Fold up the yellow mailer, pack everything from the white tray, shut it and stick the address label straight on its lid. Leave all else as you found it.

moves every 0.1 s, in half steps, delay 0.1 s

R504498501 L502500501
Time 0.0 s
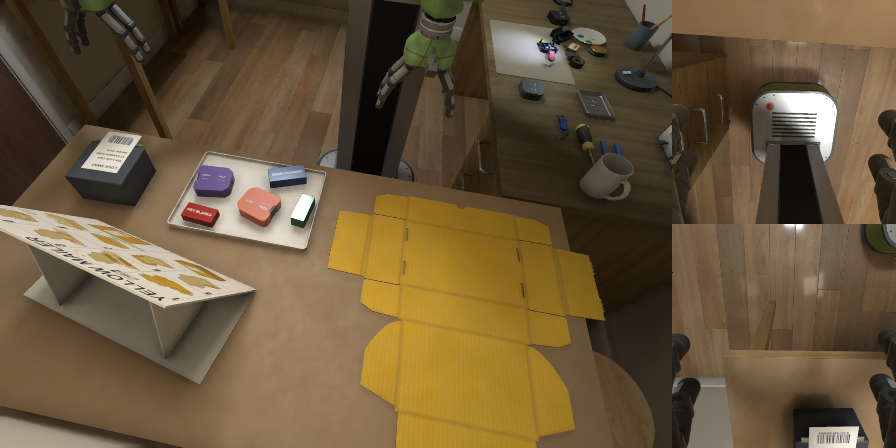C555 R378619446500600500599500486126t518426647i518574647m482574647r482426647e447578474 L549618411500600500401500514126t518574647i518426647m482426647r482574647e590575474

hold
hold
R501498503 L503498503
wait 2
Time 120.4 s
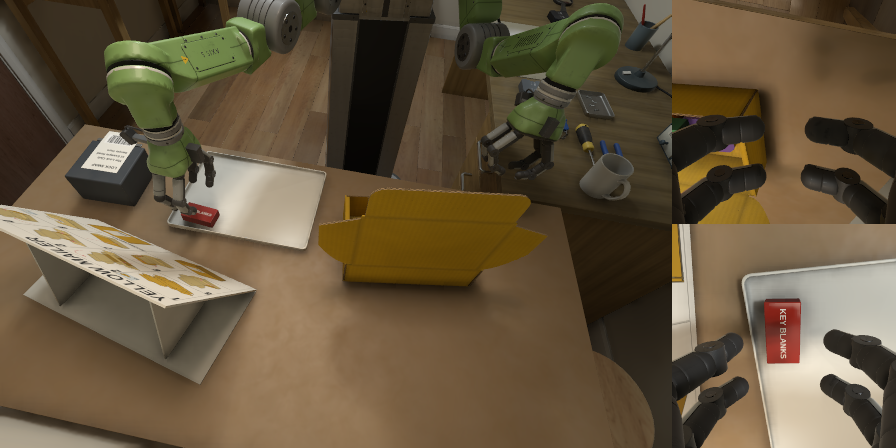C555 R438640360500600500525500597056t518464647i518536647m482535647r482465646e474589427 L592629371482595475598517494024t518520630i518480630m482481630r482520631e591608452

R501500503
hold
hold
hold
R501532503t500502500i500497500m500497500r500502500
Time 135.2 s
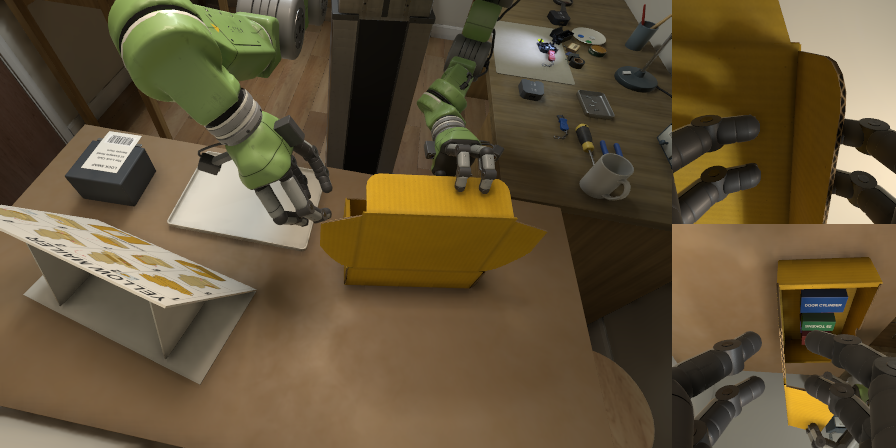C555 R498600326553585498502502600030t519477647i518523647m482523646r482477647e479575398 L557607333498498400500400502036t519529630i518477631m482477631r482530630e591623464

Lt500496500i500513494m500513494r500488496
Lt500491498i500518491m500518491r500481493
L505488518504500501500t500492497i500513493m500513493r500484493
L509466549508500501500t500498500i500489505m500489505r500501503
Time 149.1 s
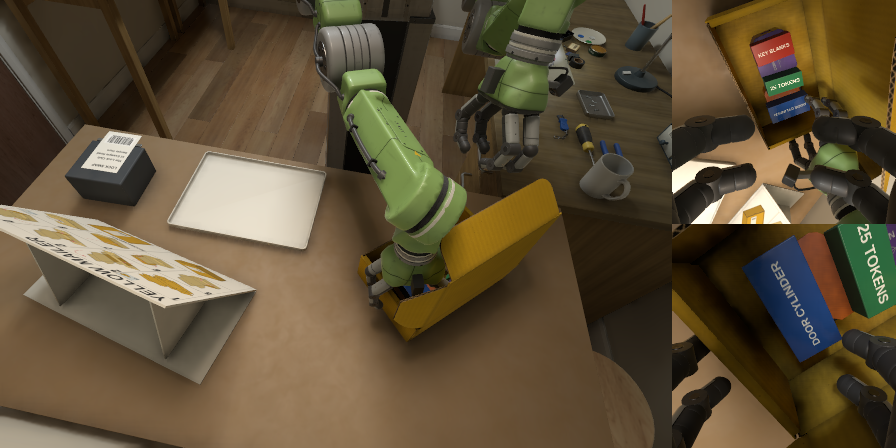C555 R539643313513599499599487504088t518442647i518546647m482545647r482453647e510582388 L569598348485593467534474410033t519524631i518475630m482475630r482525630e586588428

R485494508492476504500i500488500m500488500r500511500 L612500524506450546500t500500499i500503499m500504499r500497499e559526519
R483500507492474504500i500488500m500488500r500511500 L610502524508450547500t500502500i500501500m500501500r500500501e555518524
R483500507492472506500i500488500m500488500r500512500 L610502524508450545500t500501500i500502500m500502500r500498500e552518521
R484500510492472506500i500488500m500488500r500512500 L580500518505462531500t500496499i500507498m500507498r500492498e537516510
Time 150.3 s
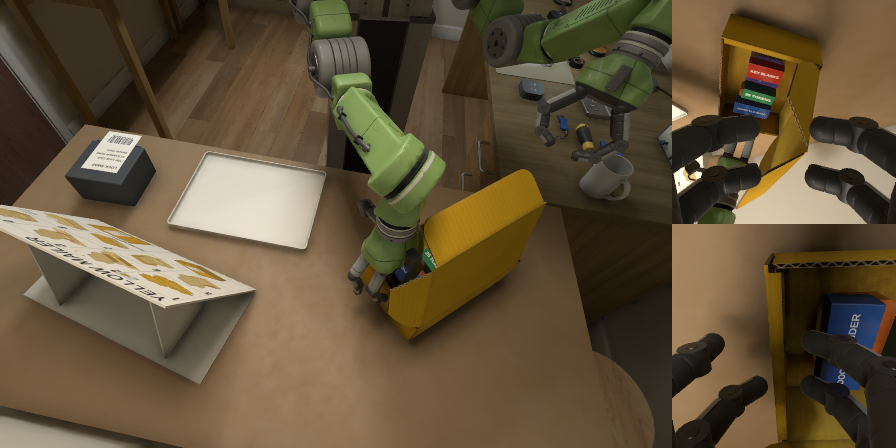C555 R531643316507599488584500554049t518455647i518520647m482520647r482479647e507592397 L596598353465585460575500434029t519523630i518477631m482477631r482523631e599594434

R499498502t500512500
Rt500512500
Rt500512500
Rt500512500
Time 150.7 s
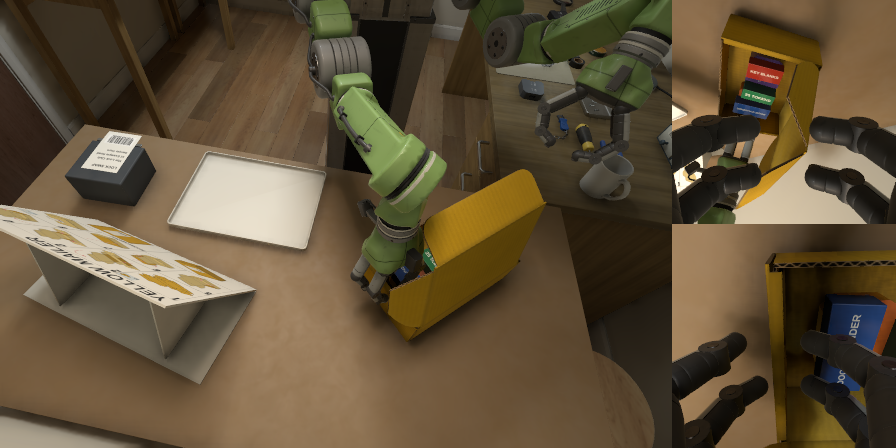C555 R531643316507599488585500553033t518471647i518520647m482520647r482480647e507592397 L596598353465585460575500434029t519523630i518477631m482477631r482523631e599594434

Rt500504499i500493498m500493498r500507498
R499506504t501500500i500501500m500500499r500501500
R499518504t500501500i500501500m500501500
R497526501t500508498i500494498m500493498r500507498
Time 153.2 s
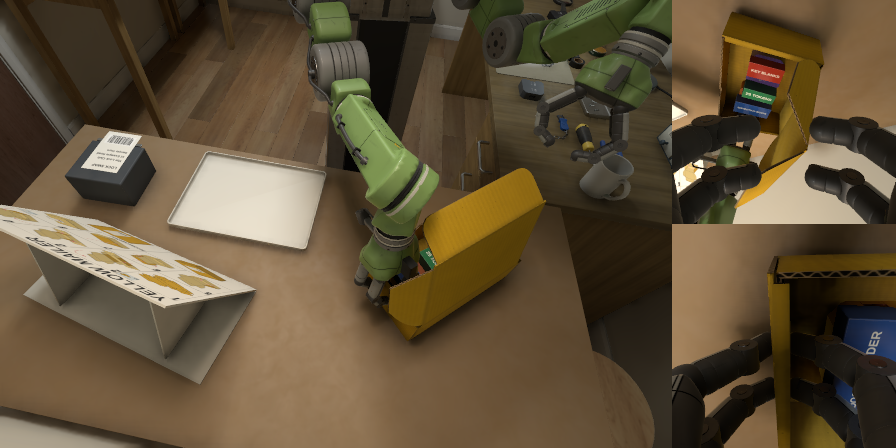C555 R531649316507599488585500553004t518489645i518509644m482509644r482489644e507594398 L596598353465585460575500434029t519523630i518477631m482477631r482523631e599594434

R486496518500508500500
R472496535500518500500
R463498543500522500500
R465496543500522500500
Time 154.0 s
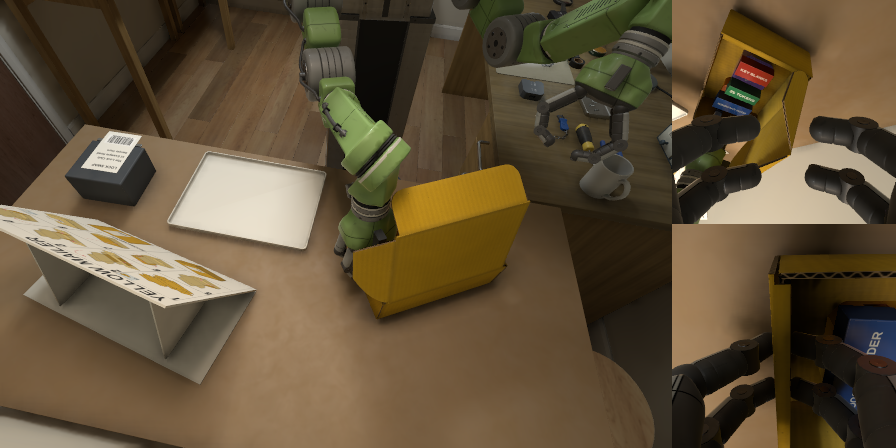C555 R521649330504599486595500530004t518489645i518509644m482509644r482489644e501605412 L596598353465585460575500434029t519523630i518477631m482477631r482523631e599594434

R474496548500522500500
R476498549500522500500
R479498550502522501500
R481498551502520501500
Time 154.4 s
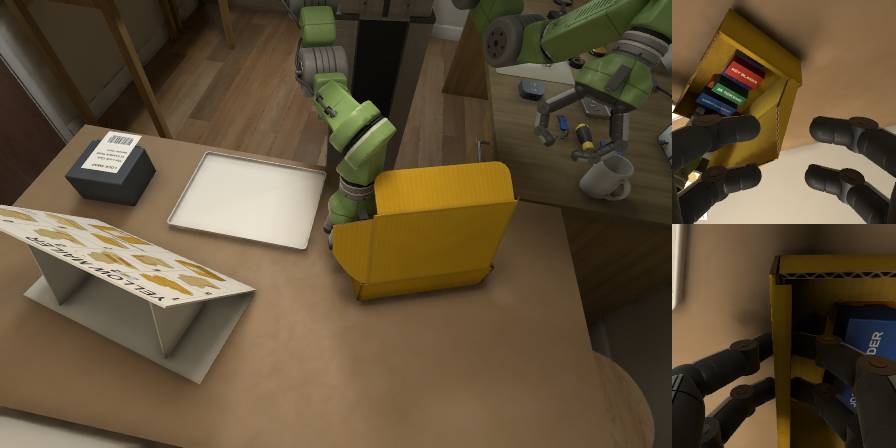C555 R516649340502599486599500514004t519489645i518509644m482509644r482489644e499610421 L596598353465585460575500434029t519523630i518477631m482477631r482523631e599594434

R483498551502520501500 L499498502
R486498548500520500500
R492496531500514500500
hold
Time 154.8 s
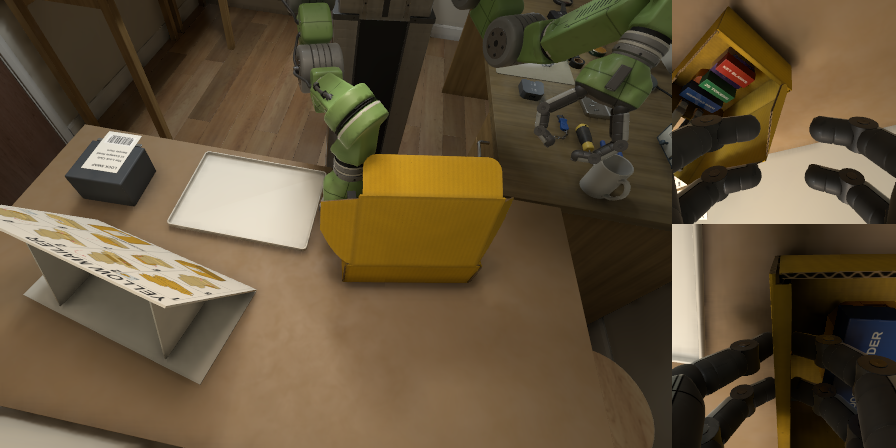C555 R513649348501599485600500501004t519490645i518509644m482509644r482489644e497613429 L596598353465585460575500434029t519523630i518477631m482477631r482523631e599594434

R499498504
Re501488498
hold
R499496502
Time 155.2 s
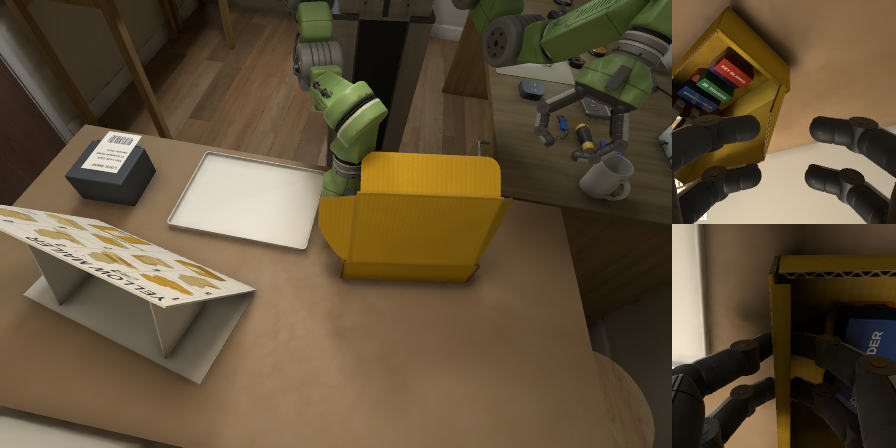C555 R513649349500599486600500501004t519489645i518509644m482509644r482489644e497612429 L596598353465585460575500434029t519523630i518477631m482477631r482523631e599594434

Rt500510496i500485493m500486494r500515493
Rt500503499i500495498m500495498r500505498
Rt500499500i500501500m500501500r500499500
Ri500501500m500501500r500499500
Rt500499500i500502500m500502500r500499500
Rt500498500i500502500m500502500r500498500
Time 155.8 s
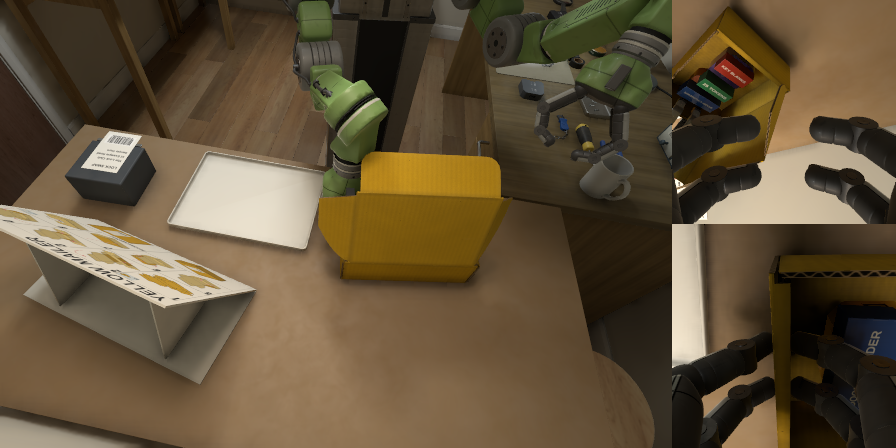C555 R513648349500599486600500501009t519487646i518512645m482511645r482487645e497612429 L596598353465585460575500434029t519523630i518477631m482477631r482523631e599594434

Rt500494500i500506500m500506500r500494500
Rt500492500i500508501m500509501r500492501
Rt500493500i500508501m500508501
Rt500496501i500506502m500506502r500496501
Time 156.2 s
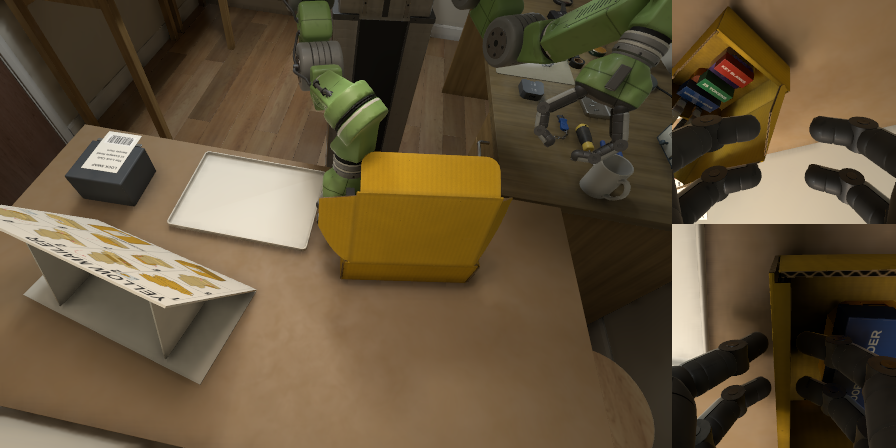C555 R513648349500599486600500501023t519480646i518518645m482519645r482480646e497612429 L596598353465585460575500434029t519523630i518477631m482477631r482523631e599594434

Rt500498501i500506502r500497501
Ri500506502m500502501
Rt500499500i500505501
Rm500501500
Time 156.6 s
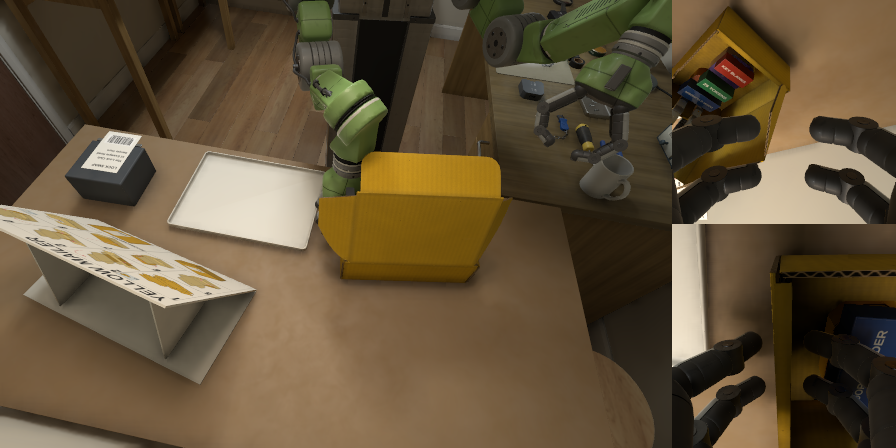C555 R513648349501599486600500501029t519477647i518523647m482522647r482477647e497612429 L596598353465585460575500434029t519523630i518477631m482477631r482523631e599594434

R499494504i500503500
R494462513494496494500
R486428523485490487500i500501500
R472418527479476487500i500498500
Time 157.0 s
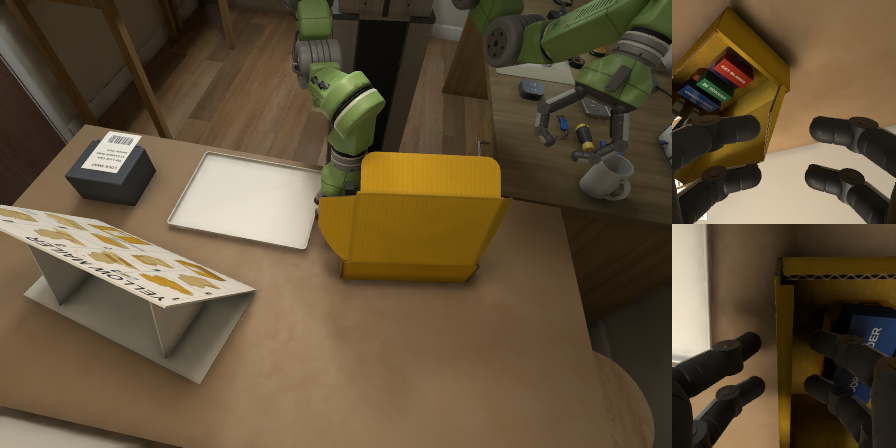C555 R512641350505598481600495504033t519477646i518525647m482523647r482477647e496611432 L596598353465585460575500434029t519523630i518477631m482477631r482523631e599594434

R460428525478460491500 L496500505498500499500
R448442519477448494500 L486510504487502500500
R443450515475442498500 L474522502477504499500
R441454514475440500500 L467528504471504499500
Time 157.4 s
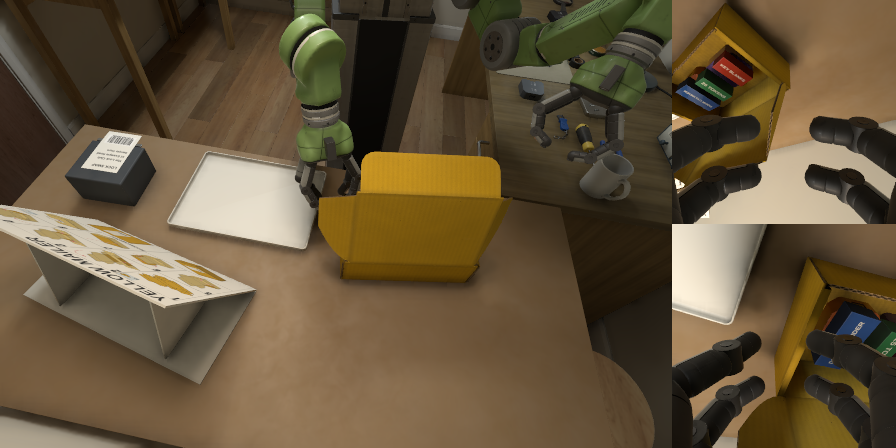C555 R503628354519593469592494538031t519477646i518523647m482523647r482477647e491611439 L593600353465582454574494433030t519523630i518477631m482477631r482523631e598601436

R444454515477440501500 L467526504468504500500
R456460511479450499500 L473522506475504500500
R472466503481462500500 L478516503481502500500
R481472500485468501500 L482516503483502501500
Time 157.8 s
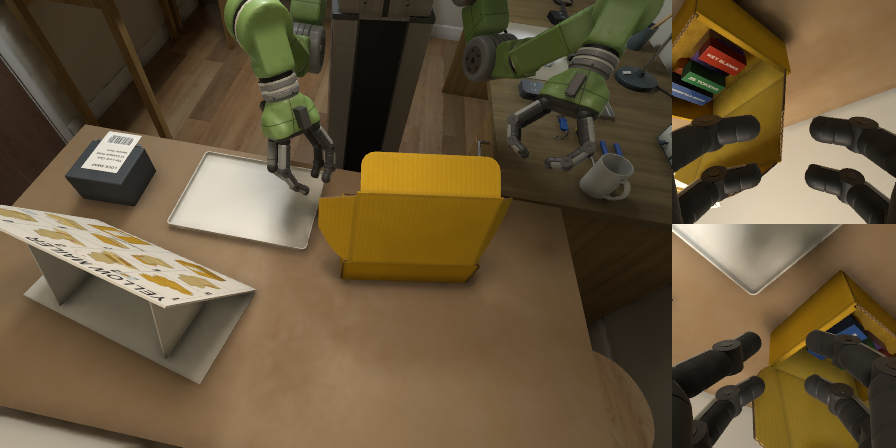C555 R494620356531588464573502568030t519477646i518523647m482523647r482477647e487609441 L587604353464572441572482433030t519523630i518477631m482477631r482523631e595611445

R484470497482468503500 L484514503485502501500
R492458485474460502500e489482490 Le504548482
R498442474466452501500e483480480 L497500501498502499500
R502434469460448501500e481482468
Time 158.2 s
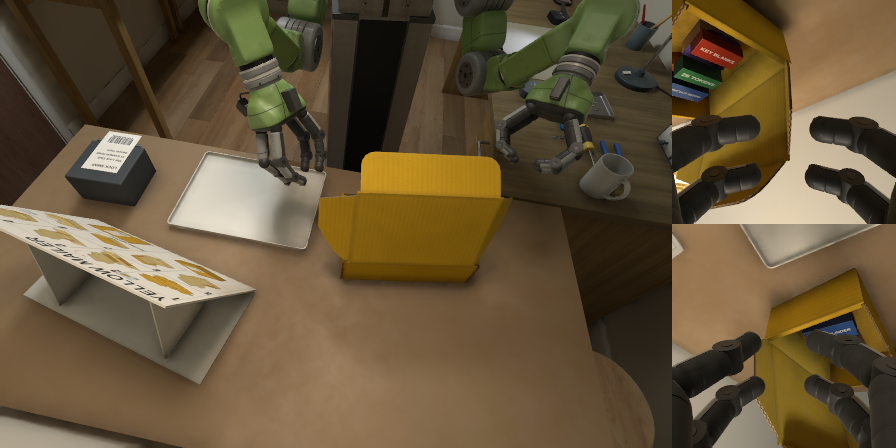C555 R493612352541582459551517585030t519477646i518523647m482523647r482477647e485605438 L585606353463568437572478434030t519523630i518477631m482477631r482523631e595620443

R504436470461452502500 L499498504500500500500
R504462482477470501500e482510465 Le499498502
hold
R499498502498500499500
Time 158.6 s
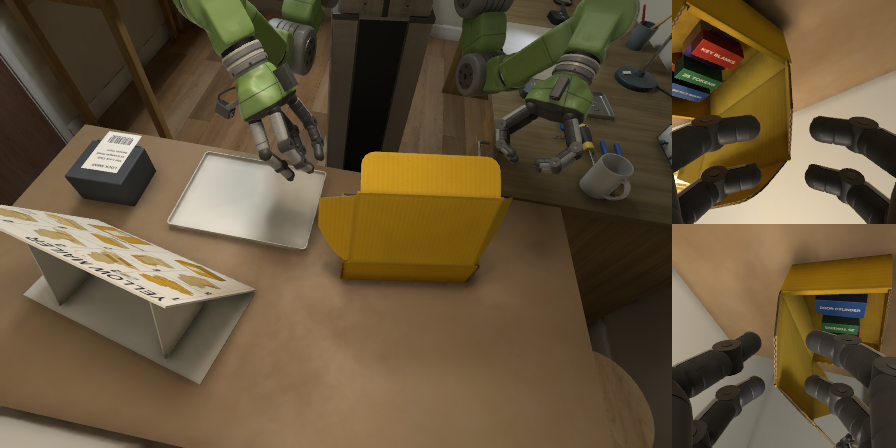C555 R493603348550574456530532590030t519477646i518523647m482523647r482477647e481605432 L585606353463568437572478434030t519523630i518477631m482477631r482523631e595620443

hold
R501498503
R501498503
hold
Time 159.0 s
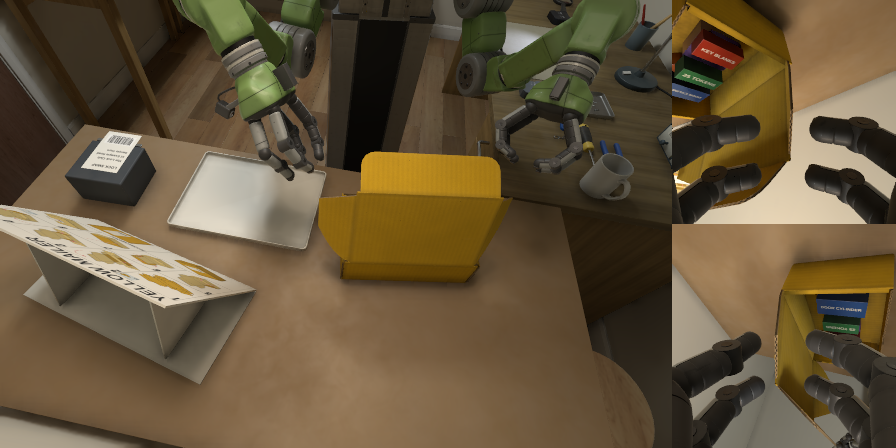C555 R493603348550574456531533589030t519477646i518523647m482523647r482477647e481606432 L585606353463568437572478434030t519523630i518477631m482477631r482523631e595620443

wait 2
R512506489504502499500 L494508485503502499500
R524512478509504499500 L488516471506502500500
R532516473511504499500 L483522461508502501500
R532516473509504499500 L484524459506502500500
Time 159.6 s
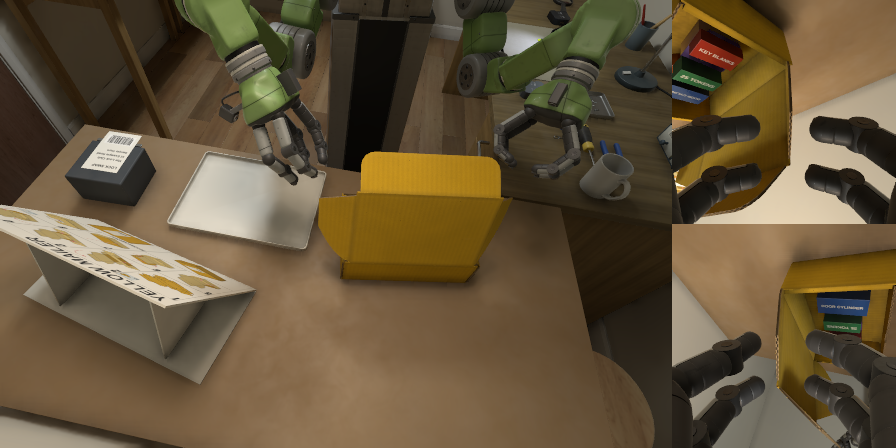C555 R497605345550576458532529590030t519477646i518523647m482523647r482477647e482605429 L584608349462570439571480433030t519523630i518477631m482477631r482523631e595619439

R532528475 L481530462504502499500
R530538478503500499500 L478538465
R524536485500500500500 L481534475
R518526489 L487522483
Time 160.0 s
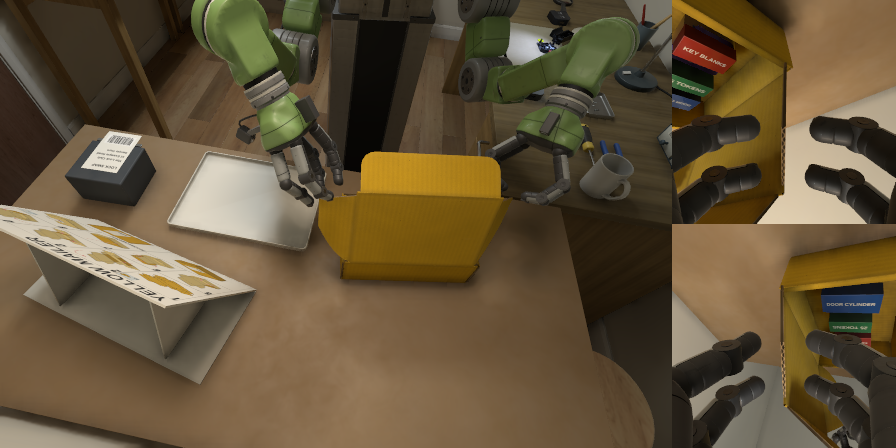C555 R503611340550577461533525591030t519477646i518523647m482523647r482477647e484607426 L579616341462572442570482431030t519523630i518477631m482477631r482523631e594621436

R514520490 L490514486
R513520492 L490518486501500498500
R513518492t500502500i500497500m500497500r500502500 L489516488t500497500i500502500m500502500r500497500
R508510496t500504500i500494500m500495500r500505500 L491510495501498498500t500495500i500505500m500505500r500495500
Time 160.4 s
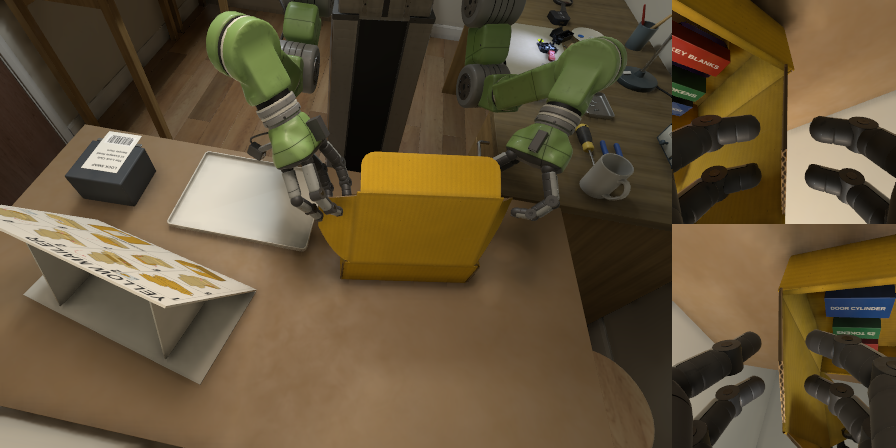C555 R506616337550577460534525591030t519477646i518523647m482523647r482477647e485612424 L577620338462572442570481431029t519523630i518477631m482477631r482523631e593622434

R504502501t500504500m500495500r500505500 L498500499t500495500i500505500m500505500r500495500
Rt500504501i500494500m500495500r500505500 Li500505500m500505500r500495500
Rt500504501i500494500m500495500r500505500 Lt500498501i500505500m500505500r500495500
Rt500505500i500494500m500495500r500505500 Lt500498500i500505500m500505500r500495500
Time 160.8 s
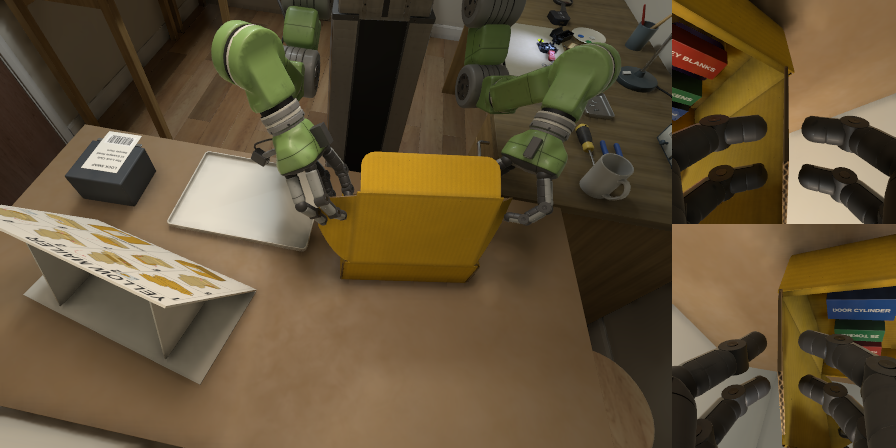C555 R507617337550577460534525591019t519482647i518517647m482517647r482483647e485613424 L577620337463573442571481432019t519518630i518483631m482483631r482517631e593622434

Rt500506500i500494500m500495500r500505500 Lt500497500i500505500m500505500r500495500
Rt500506500i500494500m500495500r500505500 Lt500496500i500505500m500505500r500495500
Rt500506500i500494500m500495500r500505500 Lt500496500i500505500m500505500r500495500
Rt500506500i500494500m500494500r500505500 Lt500496500i500505500m500505500r500495500
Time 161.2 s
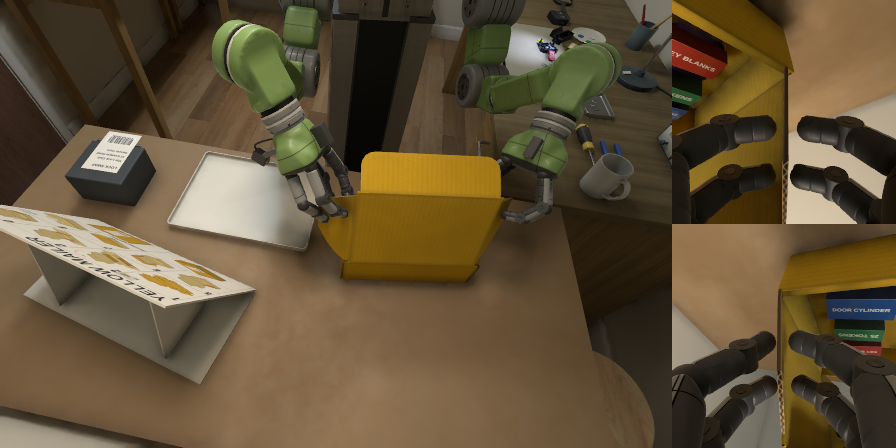C555 R507617337550577460534525591005t519489647i518510647m482511647r482488647e485613424 L577620337463573442571481432009t519514631i518489631m482489631r482511631e593622434

Rt500506500m500494500r500506500 Lt500496500i500505500m500505500r500495500
Rt500501500i500498499m500495500r500506500 Lt500496500i500505500m500505500r500499500
Rt500507496i500488494m500492495r500509495 Lt500496500i500501500m500501500r500500499
Rt500513492i500479488m500483490r500517490 Lt500500499i500501499m500502499r500497498
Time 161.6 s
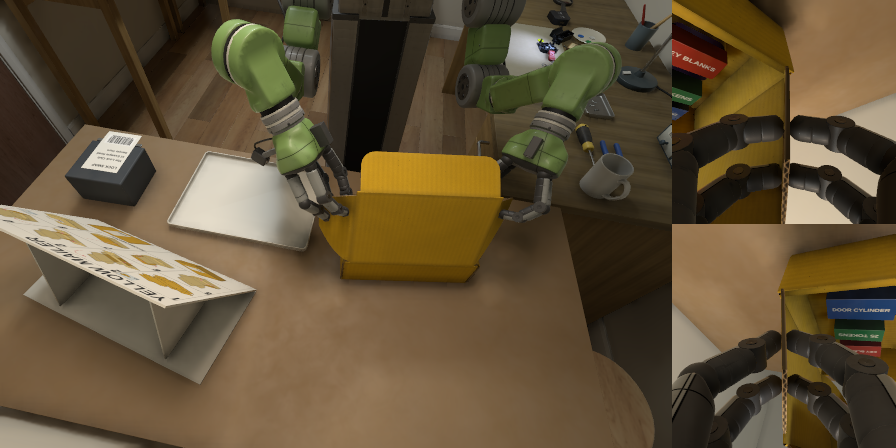C555 R507617337550577460534525591000t519492648i518508648m482507648r482492648e485613424 L577620337463573442571481432000t519510631i518493631m482493632r482509632e593622434

Rt500518490i500472484m500477486r500524485 Lt500497497i500507495m500507495r500491495
R499498502i500474485 Lt500494495i500513492m500513492r500486492
R499498502500502500500r500523487 Lt500491493i500516489m500516489r500483489
R502498507502522494500 L497500503500486506500t500491495i500514491m500515490r500484490
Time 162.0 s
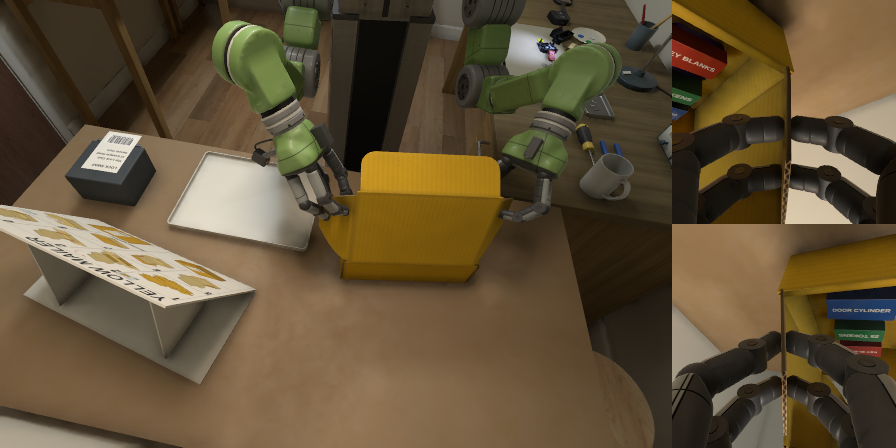C555 R507617336550577460534525591000t519494646i518507647m482506646r482493646e485613424 L577620337463573442571481432000t519509630i518494630m482494630r482508631e593622434

R506500513504546487500r500522488 L495500503503470509500
R511500516506564483500 L492500504504458512500
R516500516506572483500 L491500503504454512500
R518500514504574482500 L489500503504452512500
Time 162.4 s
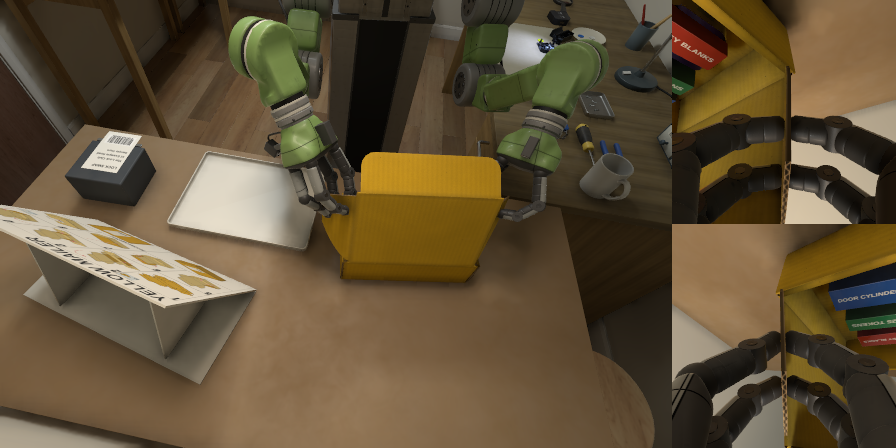C555 R508617338540575447564518575000t519493646i518506647m482506646r482493646e489619433 L575620337472572436585487448000t519508630i518494630m482493631r482508631e590623438

R521498513504574482500 L489500503504452512500
R522498511504574482500 L489500503503452511500
R524498510501574484500 L489500503501452511500
R525500508497572482500 L488502504499454510500
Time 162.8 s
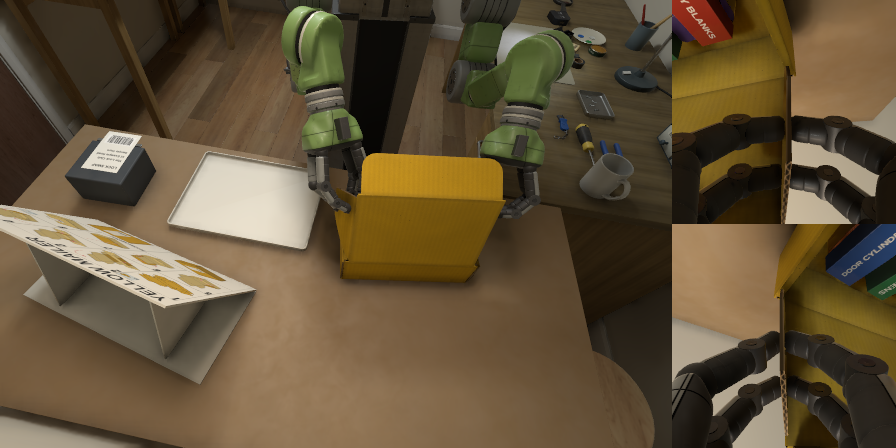C555 R512618340517573434594507532000t518493646i518506647m482507646r482494646e494622441 L573620337489572432598496480000t519508630i518494630m482493631r482508631e587624439

R524502510495566484500 L489504507494458511500
R515510520483544488500 L494512517483472507500
R505518529468520494500 L499520527470488503500
R500530540456504498500 L501528536458496501500
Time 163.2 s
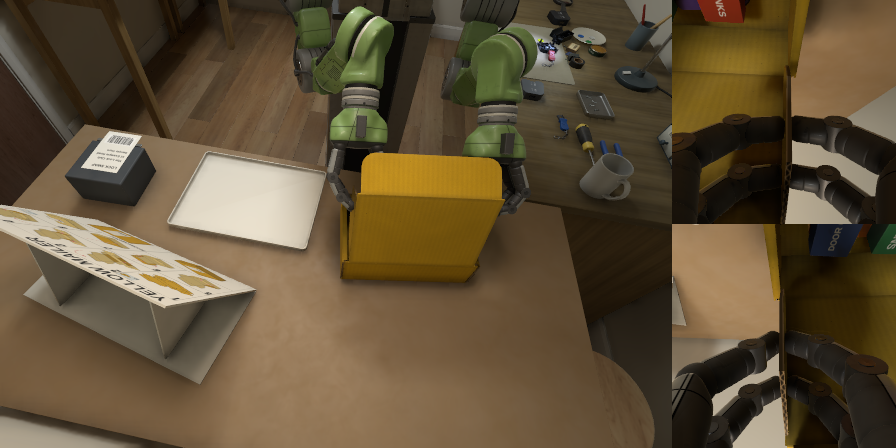C555 R515619342497566425600499495000t518493646i518506647m482507646r482494646e494625450 L572621339503566425600501504000t519508630i518494630m482493631r482507631e586627449

R498538544449500500500 L502534539449500502500
R496544543445500501500 L504542539443502500500
R496550539442498502500 L505546535441502500500
R498548531449496502500i500475486r500519489 L503544528448502500500
